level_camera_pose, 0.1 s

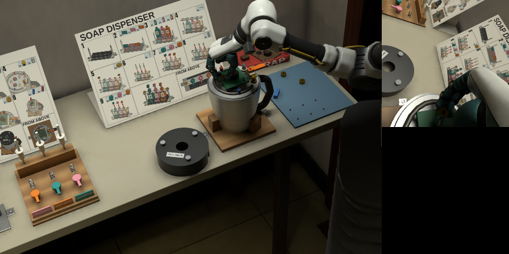R 5 1146 1367, 0 100 0, -98 0 20, 8, tips 14 35 124, 23 57 125, 6 60 125, -11 43 56, -22 42 51. Base. Camera 2150, -5 70 71, 100 7 0
R501786592500600500402500520008t500500500i500500500m500500500r500500500l500500500 B500500500

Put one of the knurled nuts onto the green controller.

R501787592501600499404501527000t503523491i498489495m500487493
